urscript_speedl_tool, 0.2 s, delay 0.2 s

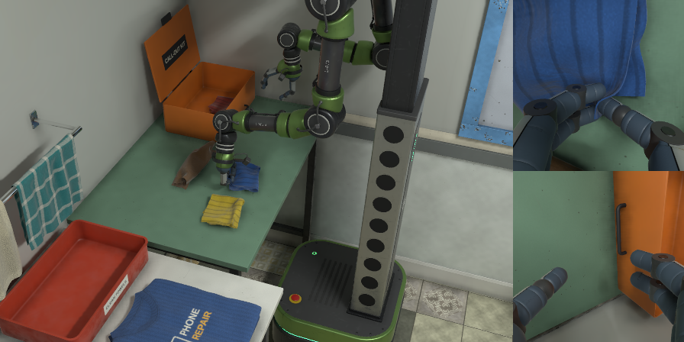R 75 1239 2128, -47 87 17, -81 -50 30, 60, tips 0 -39 145, 12 38 147, -12 38 147. L -84 1381 1770, 8 96 27, -25 28 -93, 0, tips 0 6 143, 12 -2 146, -12 -5 144. Base. Camera 1401, 1 60 80, 100 -1 0

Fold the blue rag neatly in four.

speedl(in_tool([-0.023, -0.030, -0.003, 0.00, 0.00, 0.00]), a=5) # right
rq_move(135) # right
set_thumb([0.000, 0.000, 0.000]) # right
set_index([0.000, 0.000, 0.000]) # right
set_middle([0.000, 0.000, 0.000]) # right
speedl(in_tool([0.005, -0.032, -0.055, 0.08, -0.09, -0.07]), a=5) # left
rq_move(255) # left
set_thumb([0.000, 0.000, 0.000]) # left
set_index([0.000, 0.000, 0.000]) # left
set_middle([0.000, 0.000, 0.000]) # left
set_base([0.000, 0.000, 0.00])
